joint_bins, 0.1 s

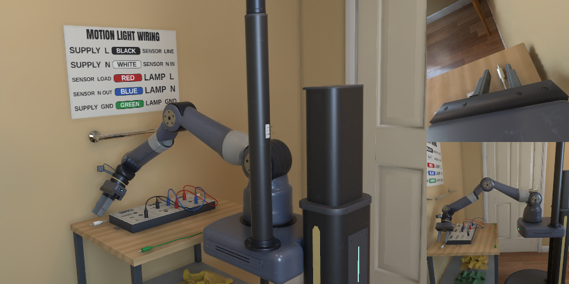R joints -7 76 41 48 63 78, 698 224 49, 5 67 -74, 100 -7 -1, 36. Torso joints 486. Base. Camera -751 886 516, 75 -64 -15, -65 -76 -4

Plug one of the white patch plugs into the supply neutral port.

128 129 127 128 128 128 82 128 128 128 128
